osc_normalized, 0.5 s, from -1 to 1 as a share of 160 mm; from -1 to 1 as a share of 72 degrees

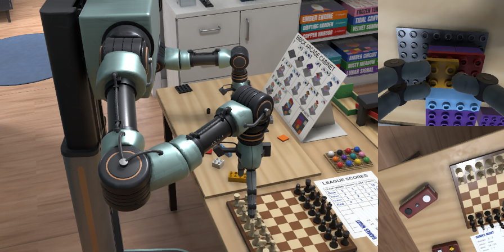R 349 -359 325, 0 0 -100, 0 100 0, 126, tips 0 -75 146, 12 74 147, -12 74 147. L 399 387 85, 3 1 -100, -34 94 0, 19, tips 0 19 129, 12 -17 131, -12 -17 131. Base. Camera 233 -1289 1107, -2 84 -54, 100 0 -3

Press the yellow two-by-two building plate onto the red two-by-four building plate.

[-0.002, 0.000, 0.001, 0.000, 0.000, 0.000, -1.00, 0.000, 0.000, 0.000, 0.000, 0.000, 0.000, 0.000, 0.000, 0.000, 0.002, 0.003, -0.096, 0.000, 0.000, 0.000, 0.95, 0.000, 0.000, 0.000, 0.000, 0.000, 0.000, 0.000, 0.000, 0.000, 0.000, 0.000, 0.000]
